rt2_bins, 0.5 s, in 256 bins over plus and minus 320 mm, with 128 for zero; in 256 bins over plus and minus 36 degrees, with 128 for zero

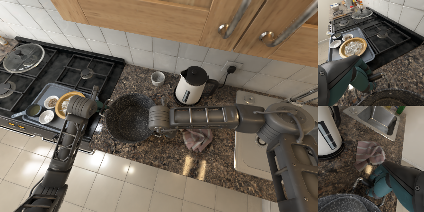R 374 -1 1018, 18 40 -90, -23 -87 -44, 10, tips 15 34 125, 24 59 126, 6 60 126, -10 40 66. L 459 316 1015, 22 -41 -89, -25 -90 35, 7, tips 15 -35 125, 21 -57 126, 4 -57 125, -12 -57 122. Base. Head 5 67. Camera 218 5 1657, 39 3 -92, 9 -100 0

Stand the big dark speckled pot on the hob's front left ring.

0 128 128 128 128 128 128 254 128 134 126 127 125 127 128 125 127 128 128 127 128 128 128 128 128 128 254 128 122 126 128 132 127 128 130 127 128 129 128 128 128 128 128 128
